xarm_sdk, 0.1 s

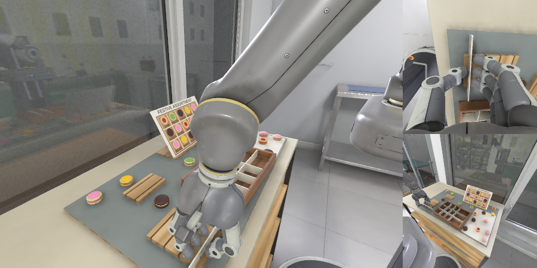R 313 479 49, 13 3 -99, 97 21 14, 11, tips 0 -18 175, 30 16 178, 0 16 178, -30 16 178. Base. Camera 123 677 414, 64 -65 -41, -72 -69 -1
arm.set_servo_cartesian([312.6, 479.4, 49.4, 172.2, -0.3, 102.5])
arm.set_gripper_position(62)
arm.move_thumb(0.0, -18.2, 175.4)
arm.move_index(30.3, 16.2, 178.1)
arm.move_middle(0.0, 16.3, 178.3)
arm.move_ring(-30.3, 16.3, 178.2)
base.move(0.0, 0.0, 0.0)

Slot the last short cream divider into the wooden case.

arm.set_servo_cartesian([312.6, 478.7, 44.2, 172.1, -0.3, 102.5])
arm.move_thumb(0.0, -17.9, 175.5)
arm.move_index(30.3, 15.4, 178.0)
arm.move_middle(0.0, 15.8, 178.4)
arm.move_ring(-30.3, 16.1, 178.2)
base.move(0.1, 0.0, 0.0)
